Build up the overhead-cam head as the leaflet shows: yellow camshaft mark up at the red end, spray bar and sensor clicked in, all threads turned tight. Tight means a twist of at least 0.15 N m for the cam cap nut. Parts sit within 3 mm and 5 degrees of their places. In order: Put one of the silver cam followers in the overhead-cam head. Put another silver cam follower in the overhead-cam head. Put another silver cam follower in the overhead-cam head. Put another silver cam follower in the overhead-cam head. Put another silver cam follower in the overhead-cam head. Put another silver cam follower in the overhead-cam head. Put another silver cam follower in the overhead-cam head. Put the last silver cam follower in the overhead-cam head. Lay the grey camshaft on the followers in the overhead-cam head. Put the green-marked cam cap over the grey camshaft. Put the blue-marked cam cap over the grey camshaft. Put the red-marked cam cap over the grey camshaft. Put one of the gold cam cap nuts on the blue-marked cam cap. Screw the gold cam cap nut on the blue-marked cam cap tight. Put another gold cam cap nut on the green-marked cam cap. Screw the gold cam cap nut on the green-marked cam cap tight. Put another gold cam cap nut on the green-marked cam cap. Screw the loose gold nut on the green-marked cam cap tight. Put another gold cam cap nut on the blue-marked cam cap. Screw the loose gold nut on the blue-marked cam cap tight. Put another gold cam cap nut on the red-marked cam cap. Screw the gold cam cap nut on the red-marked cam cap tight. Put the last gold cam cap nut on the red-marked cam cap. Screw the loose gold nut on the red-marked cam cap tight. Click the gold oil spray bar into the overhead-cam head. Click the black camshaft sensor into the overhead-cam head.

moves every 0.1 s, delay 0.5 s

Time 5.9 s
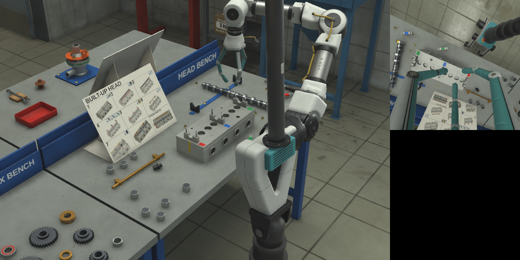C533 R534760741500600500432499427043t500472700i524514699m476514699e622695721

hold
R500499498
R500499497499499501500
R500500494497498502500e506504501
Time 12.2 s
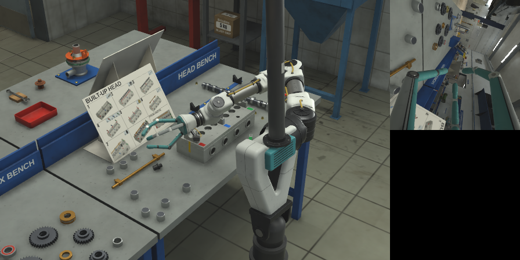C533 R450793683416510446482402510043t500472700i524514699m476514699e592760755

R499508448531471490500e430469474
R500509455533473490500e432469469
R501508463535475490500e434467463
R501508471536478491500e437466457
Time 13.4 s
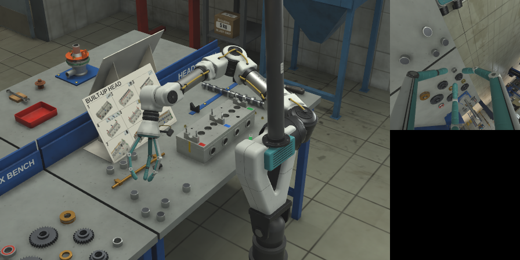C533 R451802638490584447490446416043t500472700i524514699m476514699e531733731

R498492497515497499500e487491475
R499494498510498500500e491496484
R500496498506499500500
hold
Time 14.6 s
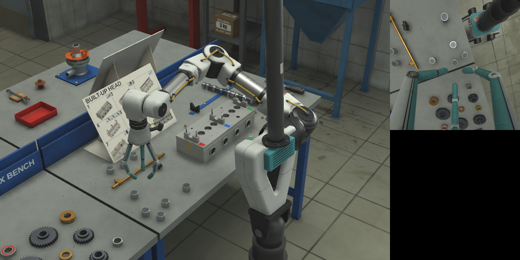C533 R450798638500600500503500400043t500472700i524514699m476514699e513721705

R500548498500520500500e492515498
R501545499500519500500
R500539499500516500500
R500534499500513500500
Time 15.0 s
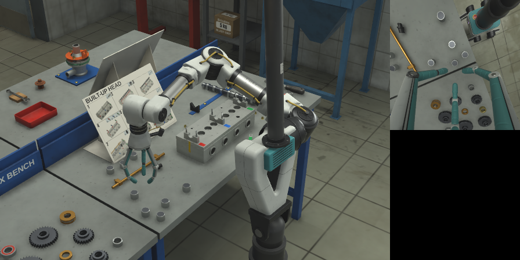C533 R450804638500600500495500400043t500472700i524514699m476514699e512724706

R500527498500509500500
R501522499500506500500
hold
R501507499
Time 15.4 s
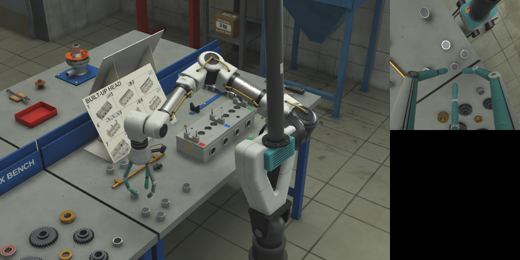C533 R450820638500600500474500404043t500472700i524514699m476514699e510729705

hold
hold
R500499499
hold
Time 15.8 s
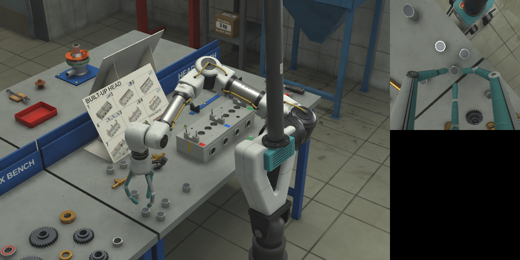C533 R450830638501600500462500407043t500472700i524514699m476514699e508733705

hold
R500505499501500501500
R500511500
R500517500
R500518500e497508499
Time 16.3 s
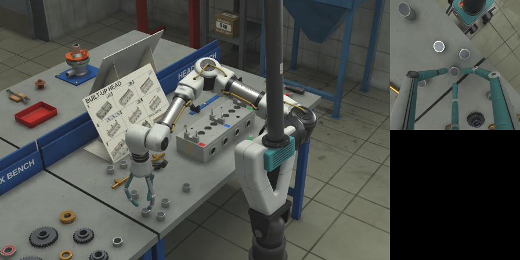C533 R450832638501600500461500408043t500472700i524514699m476514699e508734705

R501516499
R501512499
R500508498
R500504499
hold
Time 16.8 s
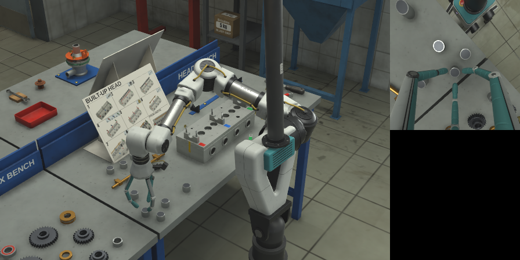C533 R450834639500600500461500408043t500472700i524514699m476514699e508735705

Rt500503500i498498500m502499500
Rt500505500i496497500m504497500
Rt500505500
Rt500505500i496498500m504497500
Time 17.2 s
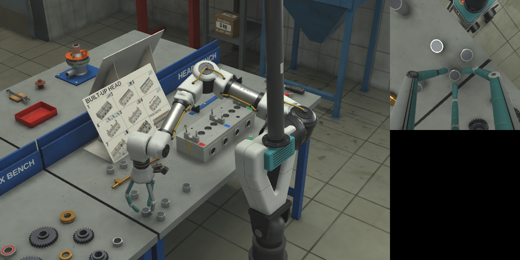C533 R450839639500600500461500408043t500472700i524514699m476514699e507737705

Rt500505500i496498500m504498500
Rt500505500i496498500m504498500
Rt500501500i499500500m501500500
Rt500506498i493496498m507496498
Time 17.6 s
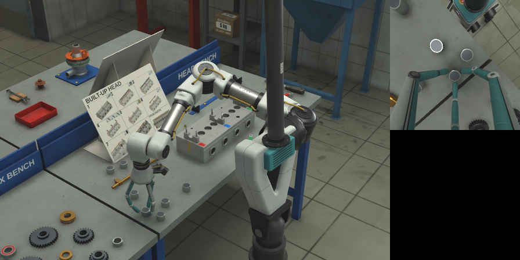C533 R450840639500600500461500408036t500476700i521512699m479512699e507737704

Rt500511496i486492495m514492495
Rt500514495i482489493m518489493
hold
hold
R501492501500502500500
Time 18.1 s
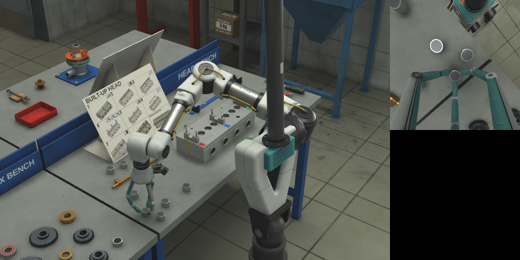C533 R450839639500600500461500408030t500479700i519511700m481511700e507737704

R503485505500503500500
R508480516500506500500
R514480527500508500500
R521479541500512500500e530482533
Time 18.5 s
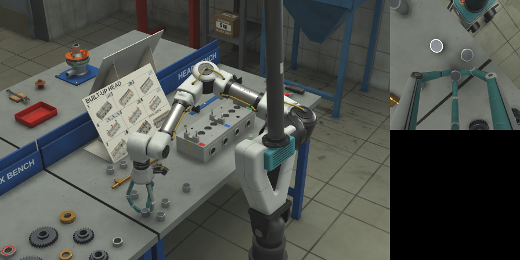C533 R450840639500600500461500408027t500481699i517511699m483510699e507737704

R526477551500516500500e538478538
R529474559500520500500
R532472563500522499500
R533472566500524499500
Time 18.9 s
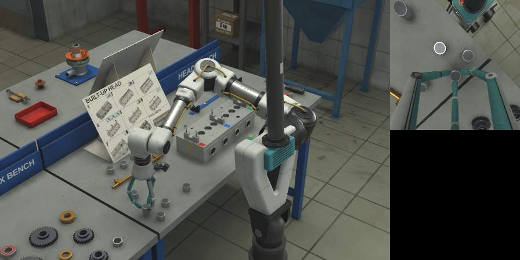C533 R451835642500600500457500410027t500481699i517511699m483510699e508735706

R534472567500525499500e559482539
R533472567501526499500e560482534
R533472567501527499500e561484530
R533472566501527499500e561488527
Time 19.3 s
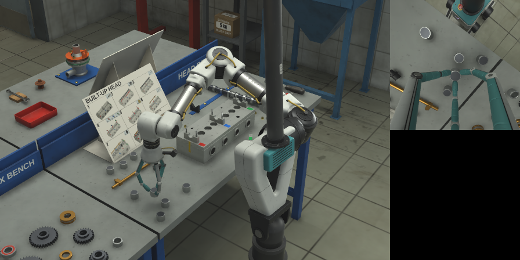C533 R459828658499600500442500419027t500481699i517511699m483510699e519729718

R533472566500527499500e563490524
R533471566501527499500e561492520
R533472566501526499500e559494516
R532472564501525499500e556497513
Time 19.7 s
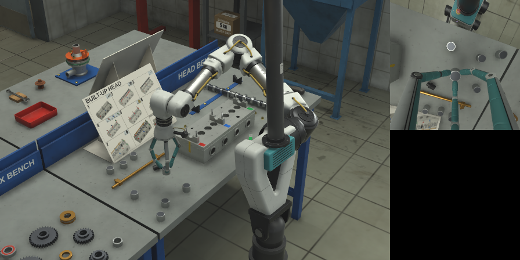C533 R468821678499600500424500435027t500481699i517511699m483510699e538723732

R530474561500523499500e551499510
R528476556500521500500e545502508
R525479551501519500500e538503506
R522486545501516500500e532504505
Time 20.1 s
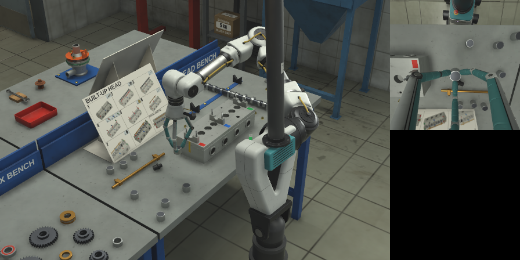C533 R479811703500600500406500465027t500481699i517511699m483510699e558719740

R519494538501513499500
R514508527501511499500t500511497i482489493m518490493
R509521517501510499500
R504530508501509500500
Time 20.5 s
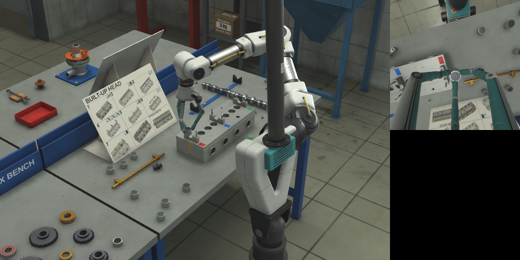C533 R488804721500600500401500487027t500481699i517511699m483510699e576718744

R502532502501508500500
R501529499e499510504
R500523498
R500514498
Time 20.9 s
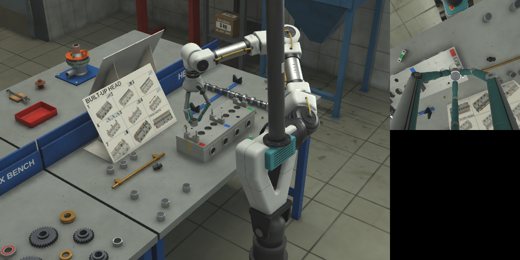C533 R494802735500600500400500505027t500481699i517510699m483510699e584720746

hold
hold
hold
hold
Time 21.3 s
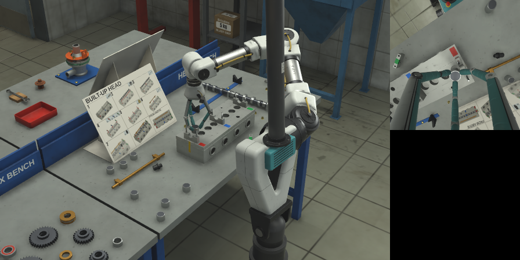C533 R495812737501600501401501513027t500481699i518510699m483510699e585724748

R499504499499500501500
R499508499
R499511499
R500510499
R500507499
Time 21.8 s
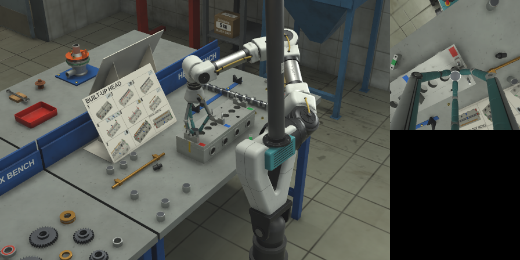C533 R495815737501600501401500513027t500481699i518510699m483510699e584725748

hold
hold
R500500498
hold
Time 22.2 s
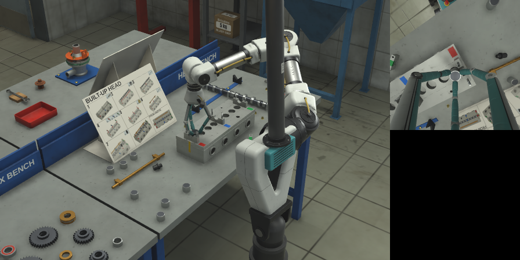C533 R495817737500600500401500513027t500481699i518510699m483510699e584726749

hold
Rt500506498i491495497m509495497
Rt500499500i500500501m501500500
Ri501500500m499501500
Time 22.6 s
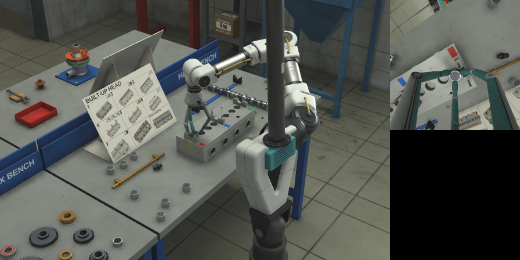C533 R495819737500600500401500513027t500481699i517510699m483510699e584727749

Rt500499500i502501500m499501500
Rt500499500i503501500m499501500
Rt500498500i504502501m498501500
Rt500497500i505503501
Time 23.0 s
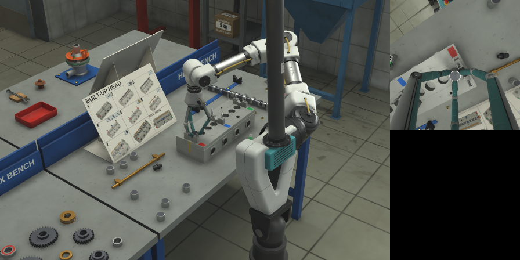C533 R495819737500600500401500513027t500480699i517510699m482510699e584727749

Ri506503501
Ri506503501
hold
R500496499i505502501
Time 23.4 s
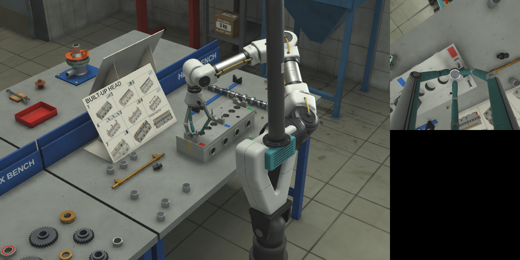C533 R495819737500600500401500513031t500478699i518510698m481511699e584727749

R500489499
R500486499
Ri499499500m499501500
Rt500499500i497499500
hold
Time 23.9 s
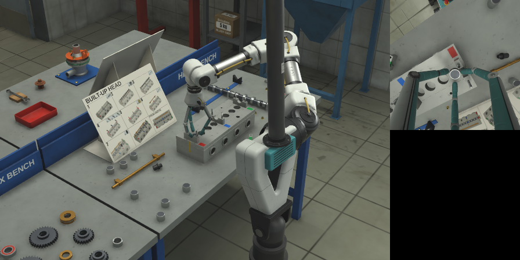C533 R495819737500600500401500513036t500475699i521512699m479512699e584727749

hold
R499490498500499500500t500498500i502501500m498501500
R499481496500498500500i502501500
R496472488500496500500
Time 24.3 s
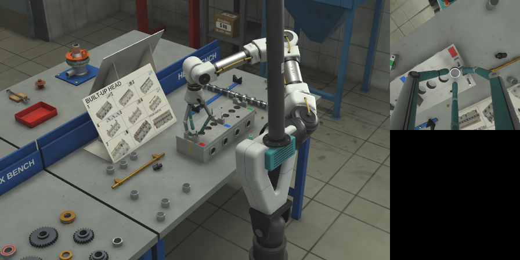C533 R495816737500600500401500513039t500475699i525514699m479512699e585726749

R494469477500493500500e494484493
R488474460500490500500e485483492
R483484444500487500500e476483491
R480497432500484500500e464487490
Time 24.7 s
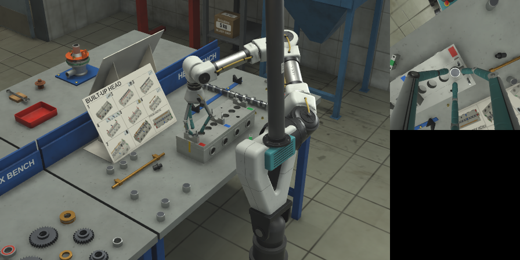C533 R495816737500600500401500513039t500474699i522513699m478513699e585726749

R477507425500482500500
R477514422500480500500
R476518421500479500500e446498486
R477520421500479500500e443500483
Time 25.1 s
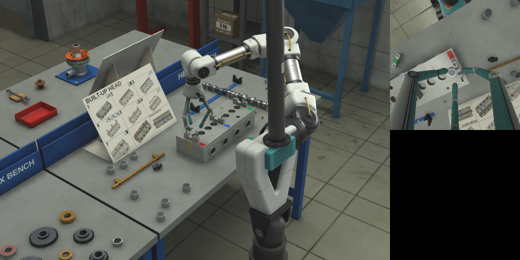C533 R493807732499600500400499506043t500472699i524514699m476514700e583721747

R477521421499478500500e441503480
R477522421499478500500e440506477
R476522421499478500500e439507472
R476522421499478501500e439508467
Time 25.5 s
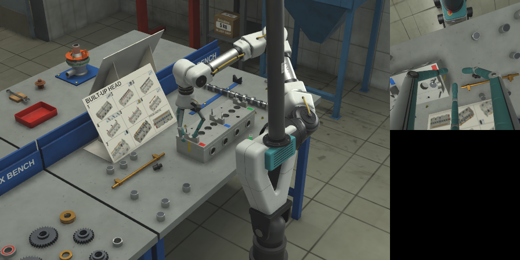C533 R487807712500600500400500490043t500472699i524514699m476514700e570717743

R477521422499479501500
R479520426499481501500
R480519431500483500500
R482518438500485500500
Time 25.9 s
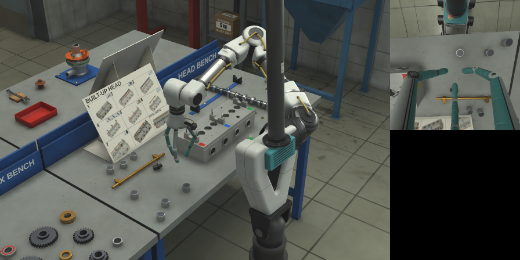C533 R479815684500600501407501464043t500472699i524514699m476514700e550717735

R484517445500487500500
R487515453499490501500e470513471
R489514461499492501500e476510474
R492513471499494501500
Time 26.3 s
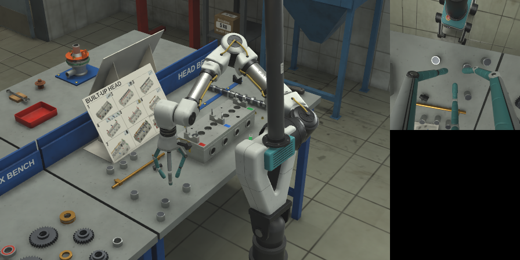C533 R472822659500600500418500443043t500472699i524514699m476514700e530719723

R494513480
R497509489500498500500
R499505494
hold
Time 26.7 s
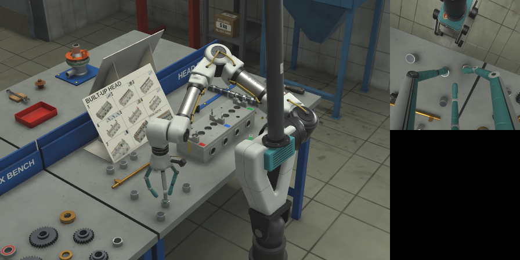C533 R467828641501600501428501431043t500472699i524514699m476514700e516724711

hold
hold
hold
hold
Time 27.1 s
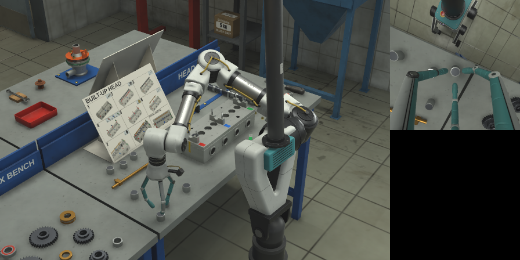C533 R464832633500600500431500427043t500472699i524514699m476514700e511727705

R500505499
R500511500500500501500
R500516500
R500518500
R500516499
R500512499
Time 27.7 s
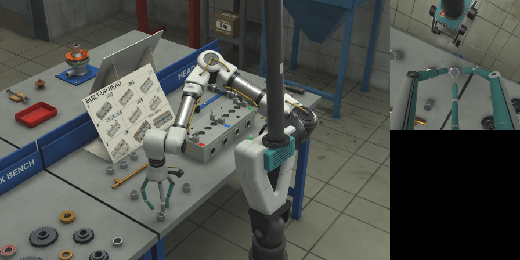C533 R464832633500600500432500427043t500472699i524514699m476514700e511727705

R500507499
hold
R500501499
Rt500502500i498499500m502499500
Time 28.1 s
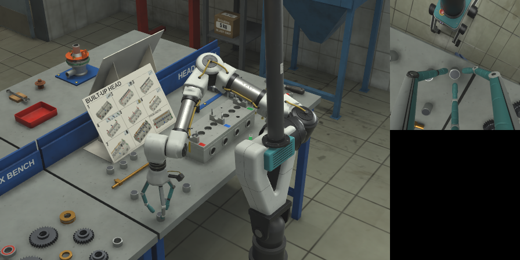C533 R464838633500600500432500427043t500472699i524514699m476514700e510729705

Rt500505500i496498500m504498500
Rm504498500
Rt500505500i496498500m504498500
Rt500505500i496498500m504497500
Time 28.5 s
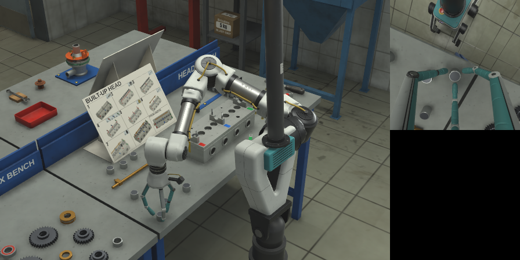C533 R464840633500600500432500427043t500472699i524514699m476514700e509731705

Ri496498500m504497500
Rt500499500i496497500m501500500
Rt500505499i494496498m506497498
Rt500510497i488493496m513493496
